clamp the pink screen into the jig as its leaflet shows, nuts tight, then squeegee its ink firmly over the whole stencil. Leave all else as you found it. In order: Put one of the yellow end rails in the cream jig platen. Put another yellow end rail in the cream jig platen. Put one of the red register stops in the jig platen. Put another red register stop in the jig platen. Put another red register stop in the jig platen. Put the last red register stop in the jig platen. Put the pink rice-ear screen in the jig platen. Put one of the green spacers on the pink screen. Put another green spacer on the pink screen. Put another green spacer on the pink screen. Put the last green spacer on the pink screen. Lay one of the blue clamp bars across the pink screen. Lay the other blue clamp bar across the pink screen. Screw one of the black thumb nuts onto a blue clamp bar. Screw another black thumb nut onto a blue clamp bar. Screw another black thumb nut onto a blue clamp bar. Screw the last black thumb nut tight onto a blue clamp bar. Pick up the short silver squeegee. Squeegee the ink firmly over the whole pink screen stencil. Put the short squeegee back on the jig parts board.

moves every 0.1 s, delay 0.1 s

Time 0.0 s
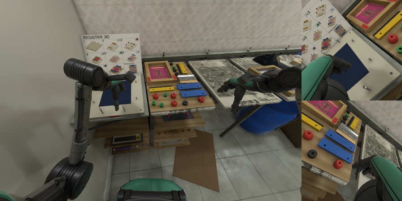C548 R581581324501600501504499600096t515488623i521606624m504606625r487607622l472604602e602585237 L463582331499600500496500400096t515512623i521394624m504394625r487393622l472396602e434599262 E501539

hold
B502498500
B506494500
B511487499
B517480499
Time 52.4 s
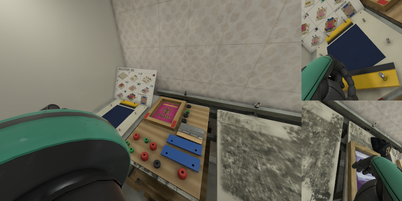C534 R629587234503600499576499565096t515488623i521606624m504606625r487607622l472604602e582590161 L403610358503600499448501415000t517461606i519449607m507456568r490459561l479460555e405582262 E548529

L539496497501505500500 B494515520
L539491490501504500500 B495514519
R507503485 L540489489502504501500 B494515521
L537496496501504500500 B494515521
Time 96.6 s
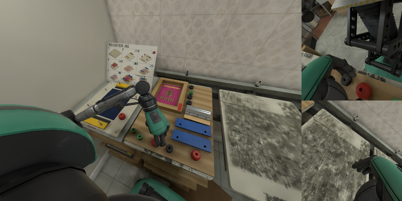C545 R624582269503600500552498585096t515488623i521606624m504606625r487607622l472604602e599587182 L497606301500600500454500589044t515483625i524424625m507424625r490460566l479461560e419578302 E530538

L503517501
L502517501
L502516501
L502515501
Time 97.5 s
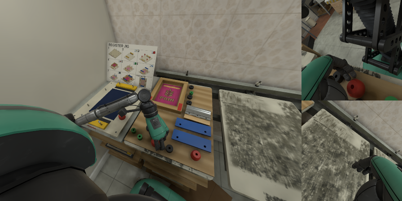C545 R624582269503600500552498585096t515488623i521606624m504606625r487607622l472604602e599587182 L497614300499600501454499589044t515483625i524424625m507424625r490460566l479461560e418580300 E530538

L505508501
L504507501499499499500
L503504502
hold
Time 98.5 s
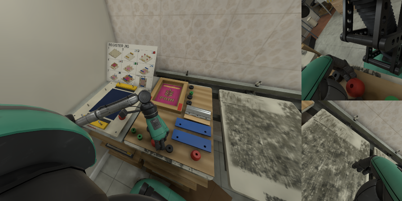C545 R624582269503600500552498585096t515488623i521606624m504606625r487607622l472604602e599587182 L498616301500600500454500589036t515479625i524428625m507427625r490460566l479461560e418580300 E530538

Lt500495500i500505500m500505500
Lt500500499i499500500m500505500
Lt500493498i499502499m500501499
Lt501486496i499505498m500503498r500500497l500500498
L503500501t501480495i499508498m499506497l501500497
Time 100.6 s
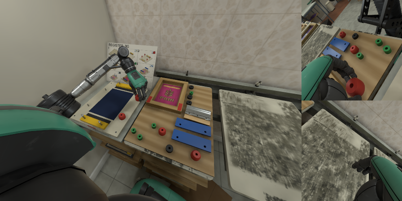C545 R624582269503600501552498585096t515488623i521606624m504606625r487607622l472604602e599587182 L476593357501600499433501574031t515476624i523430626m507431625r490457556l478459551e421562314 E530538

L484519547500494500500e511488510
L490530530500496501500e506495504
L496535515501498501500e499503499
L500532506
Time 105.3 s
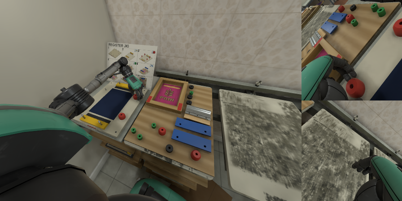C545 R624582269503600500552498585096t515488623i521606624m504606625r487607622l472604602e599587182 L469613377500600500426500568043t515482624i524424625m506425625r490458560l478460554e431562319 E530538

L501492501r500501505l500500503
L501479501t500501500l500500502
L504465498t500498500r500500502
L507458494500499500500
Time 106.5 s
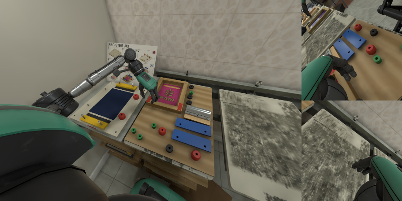C545 R624582269503600500552498585096t515488623i521606624m504606625r487607622l472604602e599587182 L493593346499600501419499558044t515483624i524424625m506424625r490460566l479461560e419561313 E530538

L546503448499494499500
L546503448499494499500
L545503449499494499500
L545502449499494499500e497503496
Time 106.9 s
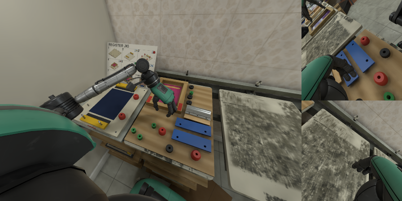C545 R624582269503600500552498585096t515488623i521606624m504606625r487607622l472604602e599587182 L510593324500600501414499551044t515483624i524424625m506424625r490460566l479461560e421565313 E530538

L545502449499494500500
L545502449499494500500
L545502450499494499500
L544503451499494499500
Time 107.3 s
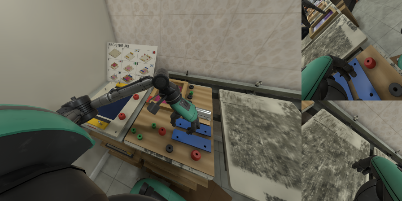C545 R624582269503600500552498585096t515488623i521606624m504606625r487607622l472604602e599587182 L527593302499600501410499544044t515483624i524424625m506424625r490460566l479461560e433572315 E530538

L536513460499495499500
L526526473499496499500
L514533487i499500500
L507531496
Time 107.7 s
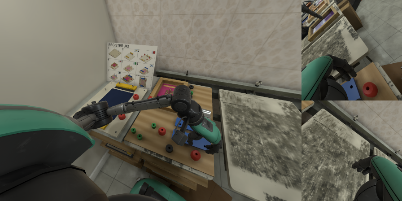C545 R624582269503600500552498585096t515488623i521606624m504606625r487607622l472604602e599587182 L539600286499600500408499539044t515483624i524424625m506424625r490460566l479461560e447579314 E530538

L503521501
hold
L502504501
hold
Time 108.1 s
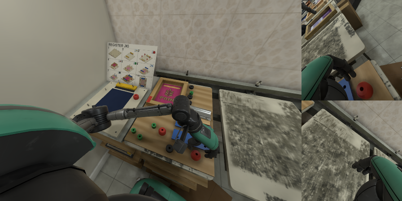C545 R624582269503600500552498585096t515488623i521606624m504606625r487607622l472604602e599587182 L540606286500600500408500539044t515483624i523424625m506424625r490460566l479461560e446582311 E530538

hold
L502507500
L501514499500499500500
L501518499
L501516500
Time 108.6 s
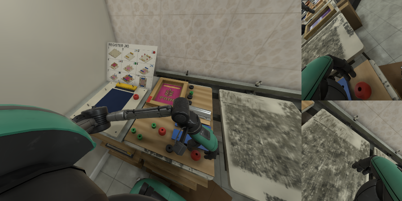C545 R624582269503600500552498585096t515488623i521606624m504606625r487607622l472604602e599587182 L540609285500600500408500538044t515483624i523424625m506424625r490460566l479461560e445583310 E530538

L502516500
L503515501
L503511501
hold
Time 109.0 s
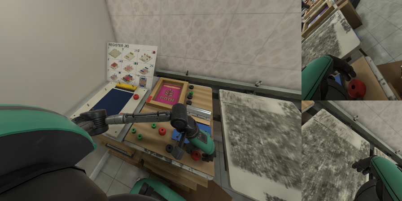C545 R624582269503600500552498585096t515488623i521606624m504606625r487607622l472604602e599587182 L539615285500600500408500538044t515483624i523424625m506424625r490460566l479461560e443584308 E530538

hold
L502502501
Lt500498500i500501500m500502500
Lt500495500i500505500m500505500
hold
Lt500496500i500505500m500505500
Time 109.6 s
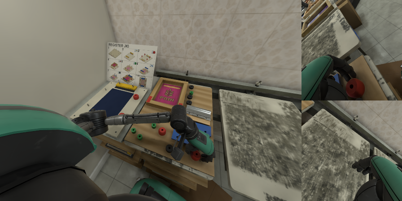C545 R624582269503600500552498585096t515488623i521606624m504606625r487607622l472604602e599587182 L539616285500600500408500538041t515481624i523426625m506426625r490460566l479461560e443584308 E530538

Lt500496500i500505500m500505500
Lt500496500i500505500m500505500
Lt500499500i500501500m500501500
Lt501491498i500502499m500502499r500500499l500500499
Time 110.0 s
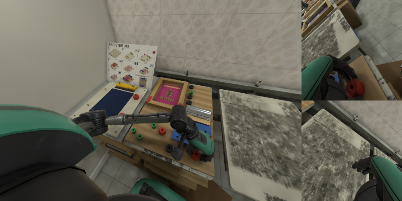C545 R624582269503600500552498585096t515488623i521606624m504606625r487607622l472604602e599587182 L539616285500600500408500538033t515479625i524431626m506431626r490460566l479461560e443584308 E530538

Lt501485496i499505498m500505497r500500497l500500497
Lt501482496i499508498m500508497
L503501501t501485496r500500497l501500497
L502491501t501484496i499509498m500509497r500500497l501499498
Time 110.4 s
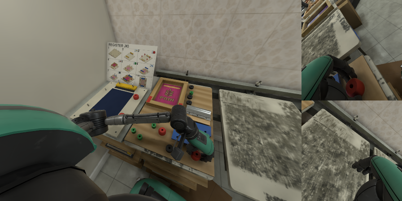C545 R624582269503600500552498585096t515488623i521606624m504606625r487607622l472604602e599587182 L539616285500600500408500538031t515476624i524430625m506431625r490460563l479461557e443584308 E530538

L502479502i499509498r500500497l501499498
L501466503r500500497l500500498
L500459504500499500500
L492460515500492500500r500499497l500500498
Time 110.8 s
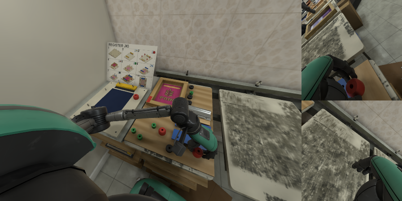C545 R624582269503600500552498585096t515488623i521606624m504606625r487607622l472604602e599587182 L539605285500600500407500538030t515476624i524431625m506431625r490460560l479460554e445582310 E530538

L482468528499485501500
L472481542499478501500
L467493550499473500500r499499498l500499498
L464501554500470500500
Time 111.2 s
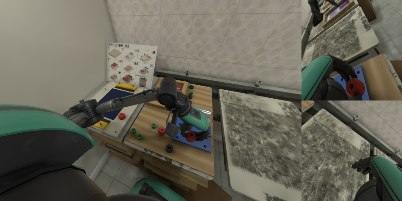C545 R624582269503600500552498585096t515488623i521606624m504606625r487607622l472604602e599587182 L530593298500600500401500515030t515476624i524431625m506431625r490459558l479460553e438576314 E530538

L464503554500470500500
L463503553500470501500r500498499l500499500e425446476
L462503553499470501500e431437474
L462503553500470501500e438431473
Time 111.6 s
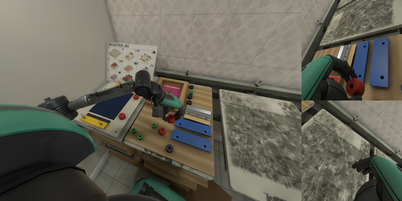C545 R624582269503600501552498585096t515488623i521606624m504606625r487607622l472604602e599587182 L514593319500600500404500473030t515476624i524431625m506431625r490457556l478458551e417566310 E530538

L462503552500470501500
L460504551500469501500
L458504551500468501500
L458504549501468501500
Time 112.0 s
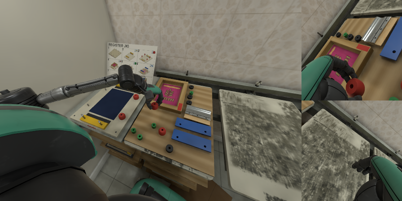C545 R624582269503600500552498585096t515488623i521606624m504606625r487607622l472604602e599587182 L496594340501600499424500435030t515476624i524431625m506431625r490457556l478458551e403551304 E530538

L459503548501469501500
L458503547500469501500
L455502546500468502500
L453503544500467502500
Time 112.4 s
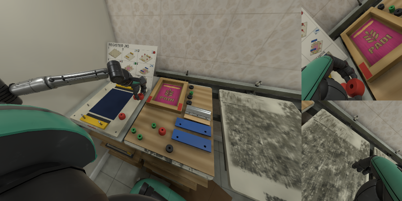C545 R624582269503600501552498585096t515488623i521606624m504606625r487607622l472604602e599587182 L477594359501600499459500409030t515476624i524431625m506431625r490457556l478458551e397537300 E530538

L452503543500467502500
L451503541500467501500
L450502540501467501500
L448502538500466502500
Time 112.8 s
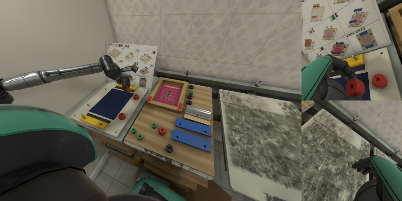C545 R624582269503600500552498585096t515488623i521606624m504606625r487607622l472604602e599587182 L455594376501600499505499400030t515476624i524431625m506431625r490457556l478458551e396533298 E530538

L447502537500466502500
L446503536500466502500
L445503535500466501500
L445503533500466501500
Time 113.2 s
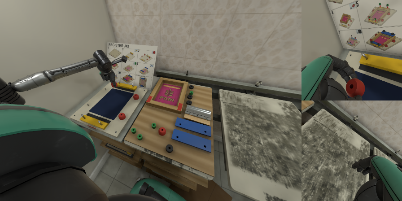C545 R624582269503600500552498585096t515488623i521606624m504606625r487607622l472604602e599587182 L431593390501600500551499414030t515476624i524431625m506431625r490457556l478458551e397539300 E530538

L445505531500467501500
L458517523500474502500
L473530515499482502500
L489535508499491501500
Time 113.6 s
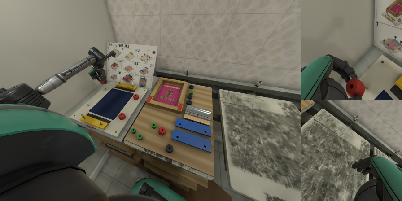C545 R624582269503600500552498585096t515488623i521606624m504606625r487607622l472604602e599587182 L411597401501600500581500442030t515476624i524431625m506431625r490457556l478458551e404550306 E530538

L498533503
L503523501500500501500
hold
L504503501
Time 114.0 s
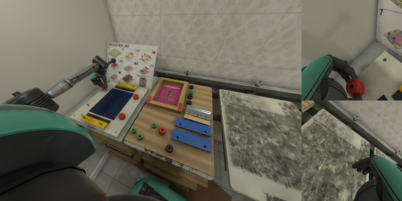C545 R624582269503600500552498585096t515488623i521606624m504606625r487607622l472604602e599587182 L408607402500600500585500447030t515476624i524431625m506431625r490457556l478458551e407555307 E530538

hold
hold
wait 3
L503503502
L503505502
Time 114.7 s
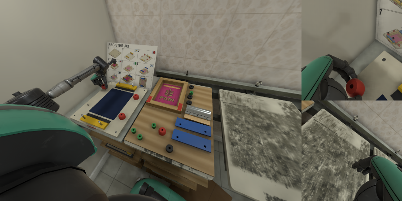C545 R624582269503600500552498585096t515488623i521606624m504606625r487607622l472604602e599587182 L409607402500600500584500446030t515476624i524431625m506431625r490457556l478458551e407555307 E530538

L503507501
L502508500
L502508500
L502508500
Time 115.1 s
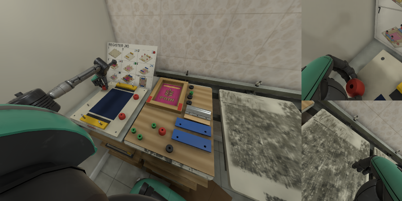C545 R624582269503600500552498585096t515488623i521606624m504606625r487607622l472604602e599587182 L409609402500600500584500446030t515476624i524431625m506431625r490457556l478458551e408556307 E530538

L503508501
L502508501
L502508501
L502507500
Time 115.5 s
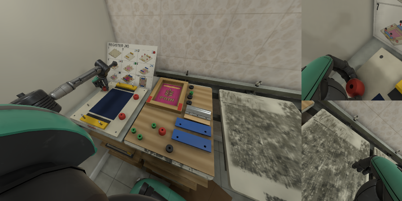C545 R624582269503600500552498585096t515488623i521606624m504606625r487607622l472604602e599587182 L409612402500600500584500446030t515476624i524431625m506431625r490457556l478458551e408557307 E530538

L502505500
hold
Lt503484496i498509498m500508498
hold
Lt502489498i499507499m500506499
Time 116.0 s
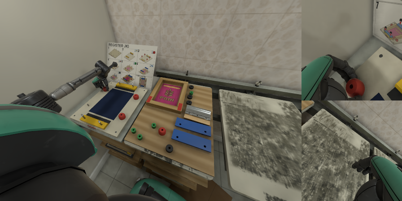C545 R624582269503600500552498585096t515488623i521606624m504606625r487607622l472604602e599587182 L409612402500600500584500446030t515476624i524431625m506431625r490457556l478458551e408557307 E530538

Lt500497500i500502500m500501500
L503503501t499500500i501500500m500499500
Lt499501500i500499500m500498500
Lt499501500i500498500m500498500
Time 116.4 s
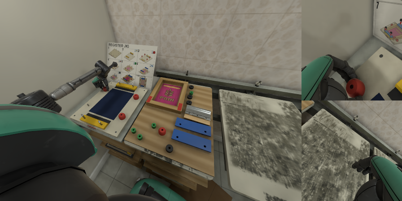C545 R624582269503600500552498585096t515488623i521606624m504606625r487607622l472604602e599587182 L409612402500600500584500446033t516478624i524430625m506431625r490457556l478458551e408557307 E530538

L502503501t500502500i500497500m500498500
Lt500504500i500495500m500495500r500501502l500501501
Li500495500r500502504l501502503
Li500495500r500503505l501502506
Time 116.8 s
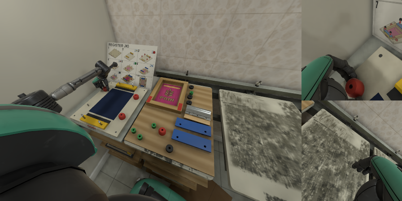C545 R624582269503600500552498585096t515488623i521606624m504606625r487607622l472604602e599587182 L409613402500600500584500446038t515480624i524427625m506427625r490457556l478458551e408557307 E530538

Li500498500r500501506l500500504
L502499501m500499500l500500502
L502487501r500499503l500500502
L503473500r500500502
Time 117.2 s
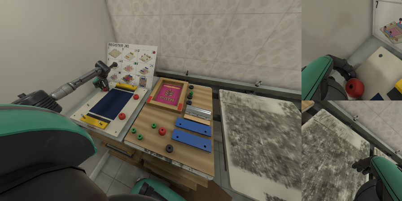C545 R624582269503600500552498585096t515488623i521606624m504606625r487607622l472604602e599587182 L409613402500600500584500446044t515482624i524423625m506424625r490459563l478460556e408557307 E530538

L507461499500501500500r500500502
L516458496500503500500l500500501
L533467490500508500500r500501501
L551482483499513500500
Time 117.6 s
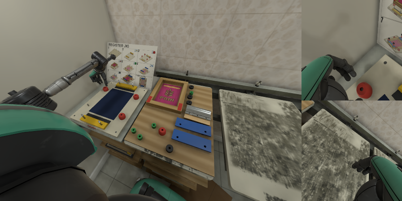C545 R624582269503600500552498585096t515488623i521606624m504606625r487607622l472604602e599587182 L411598401500600501584501445044t515483624i524423625m506424625r490459565l478460558e406553307 E530538

L562495478499518500500l501501501e484481488
L566501475498523500500e483478487
L565505472498528500500
L565506469498532499500
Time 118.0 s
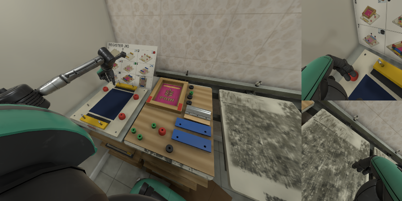C545 R624582269503600500552498585096t515488623i521606624m504606625r487607622l472604602e599587182 L432592392500600502569501427044t515483624i524423625m506424625r490460566l479461559e403550305 E530538

L564505467499536499500
L563505464499539499500
L561505460498542500500
L559505457498544499500
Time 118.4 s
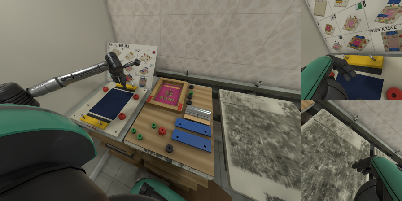C545 R624582269503600500552498585096t515488623i521606624m504606625r487607622l472604602e599587182 L456593378500600502527502404044t515483624i524423625m506424625r490460566l479461560e400545302 E530538

L556505456499546499500
L552505454498546500500e489447482
L548506453498545501500e490454483
L544506453498545501500
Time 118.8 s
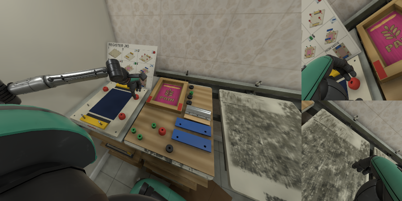C545 R624582269503600500552498585096t515488623i521606624m504606625r487607622l472604602e599587182 L476592359501600501466501406044t515483624i524423625m506424625r490460566l479461560e397536299 E530538

L541506452498546501500
L540506451498546501500
L540505452499546500500
L540504453499546500500
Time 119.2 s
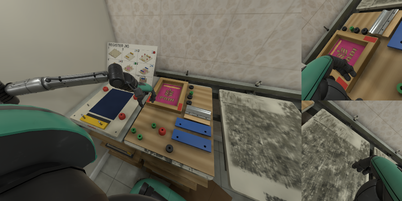C545 R624582269503600500552498585096t515488623i521606624m504606625r487607622l472604602e599587182 L491593339501600500418501443044t515483624i524423625m506424625r490460566l479461560e397537300 E530538

L538504454499546500500
L534506458499543500500
L528518467499534499500
L520529478499523499500
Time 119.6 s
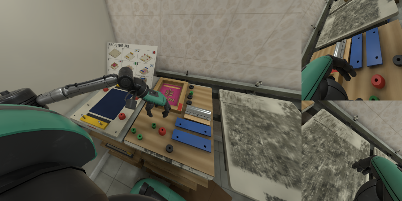C545 R624582269503600500552498585096t515488623i521606624m504606625r487607622l472604602e599587182 L503593320500600501400500501044t515483624i524423625m506424625r490460566l479461560e404554305 E530538

L512535489498511500500
L506531497
L503519500499500500500
L503509501
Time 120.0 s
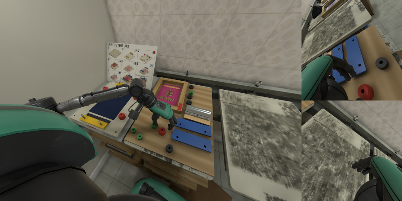C545 R624582269503600500552498585096t515488623i521606624m504606625r487607622l472604602e599587182 L507605314500600500402500522044t515483624i524423625m506424625r490460566l479461560e409563305 E530538

hold
hold
L504509500
L504516500500500500500
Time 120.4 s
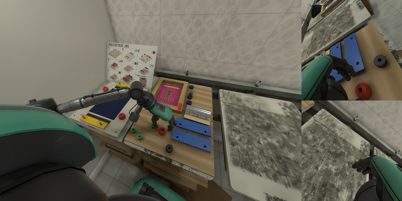C545 R624582269503600500552498585096t515488623i521606624m504606625r487607622l472604602e599587182 L507606314500600500402500522044t515483624i524423625m506424625r490460566l479461560e409563305 E530538

L503519500
L503517501
L503516501
L503515501
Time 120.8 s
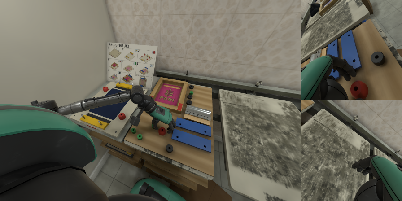C545 R624582269503600500552498585096t515488623i521606624m504606625r487607622l472604602e599587182 L507612314500600500402500522044t515483624i524423625m506424625r490460566l479461560e409565304 E530538

L503510501
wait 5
L503502500
hold
hold
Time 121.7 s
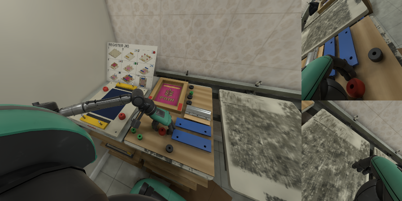C545 R624582269503600500552498585096t515488623i521606624m504606625r487607622l472604602e599587182 L507615314500600500402500522044t515483624i524423625m506424625r490460566l479461560e409566303 E530538

hold
Lt500495500i500505500m500505500
hold
Lt500495500i500505500m500505500
Lt500496500i500505500m500505500
Lt499496500i500505500m500505500
